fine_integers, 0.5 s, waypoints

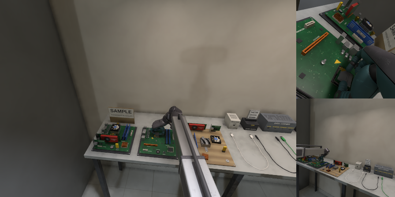R 796 120 17, 0 1 -100, 9 100 1, 7, tips 18 28 104, 18 67 105, 6 32 73, -8 29 66, -17 31 58. Base. Camera 44 173 782, 85 1 -52, 2 -100 0
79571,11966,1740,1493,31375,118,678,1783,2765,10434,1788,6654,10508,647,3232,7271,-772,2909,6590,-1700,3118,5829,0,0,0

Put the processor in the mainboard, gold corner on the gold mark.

79549,11896,1058,1488,31370,120,0,1767,3103,10304,1870,6139,10291,643,3232,7259,-787,2910,6435,-1642,3129,5903,5,17,2
